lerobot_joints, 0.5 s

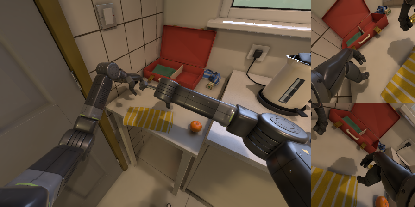R joints 82 3 -80 79 30 -90 84, 594 62 904, 16 0 -99, 97 -20 16, 35, tips 15 21 124, 24 72 125, 6 72 125, -10 40 67, -21 39 60. L joints 54 22 -11 77 42 -79 -15, 656 253 904, 13 -9 -99, -90 40 -15, 34, tips 15 -22 124, 24 -72 125, 6 -72 125, -9 -40 66, -22 -39 60. Torso joints 243. Base. Head 13 38. Camera 121 21 1337, 71 18 -68, 23 -97 -2
{"right_j1.pos": 82.4, "right_j2.pos": 2.6, "right_j3.pos": -80.2, "right_j4.pos": 78.7, "right_j5.pos": 30.1, "right_j6.pos": -90.0, "right_j7.pos": 84.1, "right_grip.pos": 37, "right_thumb_x.pos": 15.3, "right_thumb_y.pos": 21.5, "right_thumb_z.pos": 124.4, "right_index_x.pos": 23.7, "right_index_y.pos": 71.9, "right_index_z.pos": 125.4, "right_middle_x.pos": 6.3, "right_middle_y.pos": 71.9, "right_middle_z.pos": 125.3, "right_ring_x.pos": -9.9, "right_ring_y.pos": 40.0, "right_ring_z.pos": 66.5, "right_little_x.pos": -20.9, "right_little_y.pos": 39.0, "right_little_z.pos": 60.0, "left_j1.pos": 53.6, "left_j2.pos": 22.4, "left_j3.pos": -11.1, "left_j4.pos": 77.4, "left_j5.pos": 42.0, "left_j6.pos": -78.7, "left_j7.pos": -14.5, "left_grip.pos": 36, "left_thumb_x.pos": 14.9, "left_thumb_y.pos": -22.5, "left_thumb_z.pos": 124.1, "left_index_x.pos": 23.5, "left_index_y.pos": -71.7, "left_index_z.pos": 125.3, "left_middle_x.pos": 6.1, "left_middle_y.pos": -71.7, "left_middle_z.pos": 125.0, "left_ring_x.pos": -9.5, "left_ring_y.pos": -40.4, "left_ring_z.pos": 66.4, "left_little_x.pos": -21.6, "left_little_y.pos": -38.7, "left_little_z.pos": 60.1, "t1.pos": 243.2, "forward.pos": 0.0, "left.pos": 0.0, "turn_left.pos": 0.0, "pan.pos": 13.1, "tilt.pos": 38.0}

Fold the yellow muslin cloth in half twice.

{"right_j1.pos": 82.4, "right_j2.pos": 2.6, "right_j3.pos": -80.2, "right_j4.pos": 78.7, "right_j5.pos": 30.2, "right_j6.pos": -89.9, "right_j7.pos": 84.1, "right_grip.pos": 37, "right_thumb_x.pos": 15.0, "right_thumb_y.pos": 21.9, "right_thumb_z.pos": 124.4, "right_index_x.pos": 23.7, "right_index_y.pos": 72.5, "right_index_z.pos": 125.4, "right_middle_x.pos": 6.3, "right_middle_y.pos": 71.1, "right_middle_z.pos": 125.2, "right_ring_x.pos": -10.0, "right_ring_y.pos": 40.0, "right_ring_z.pos": 66.5, "right_little_x.pos": -20.6, "right_little_y.pos": 39.0, "right_little_z.pos": 60.1, "left_j1.pos": 46.1, "left_j2.pos": 25.0, "left_j3.pos": -9.2, "left_j4.pos": 89.7, "left_j5.pos": 42.8, "left_j6.pos": -81.8, "left_j7.pos": -10.3, "left_grip.pos": 36, "left_thumb_x.pos": 15.0, "left_thumb_y.pos": -22.1, "left_thumb_z.pos": 124.2, "left_index_x.pos": 23.5, "left_index_y.pos": -72.2, "left_index_z.pos": 125.4, "left_middle_x.pos": 6.1, "left_middle_y.pos": -71.4, "left_middle_z.pos": 125.0, "left_ring_x.pos": -9.5, "left_ring_y.pos": -40.4, "left_ring_z.pos": 66.5, "left_little_x.pos": -21.5, "left_little_y.pos": -38.7, "left_little_z.pos": 60.1, "t1.pos": 243.2, "forward.pos": 0.0, "left.pos": 0.0, "turn_left.pos": 0.0, "pan.pos": 13.0, "tilt.pos": 38.2}
